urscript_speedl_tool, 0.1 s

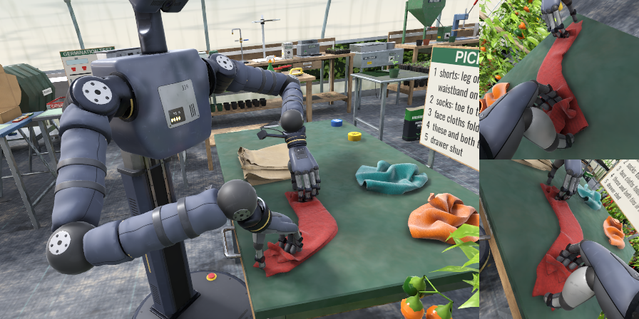R 34 476 579, 0 100 0, 71 0 71, 60, tips 15 9 125, 21 85 125, 4 84 125, -12 85 121, -28 87 109. L 139 475 856, 0 100 0, -14 0 99, 61, tips 15 -9 124, 21 -85 125, 4 -85 125, -13 -85 122, -27 -87 109. Base. Camera 1317, -3 38 92, 100 9 0

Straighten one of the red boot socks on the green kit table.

speedl(in_tool([-0.002, -0.008, -0.014, 0.00, 0.00, 0.00]), a=5) # right
rq_move(94) # right
set_thumb([0.000, 0.000, 0.000]) # right
set_index([0.000, 0.000, 0.000]) # right
set_middle([0.000, 0.000, 0.000]) # right
set_ring([0.000, 0.000, 0.000]) # right
set_little([0.000, 0.000, 0.000]) # right
speedl(in_tool([0.001, 0.008, -0.009, 0.00, 0.00, 0.00]), a=5) # left
rq_move(93) # left
set_thumb([0.000, 0.000, 0.000]) # left
set_index([0.000, 0.000, 0.000]) # left
set_middle([0.000, 0.000, 0.000]) # left
set_ring([0.000, 0.000, 0.000]) # left
set_little([0.000, 0.000, 0.000]) # left
set_base([0.000, 0.000, 0.00])
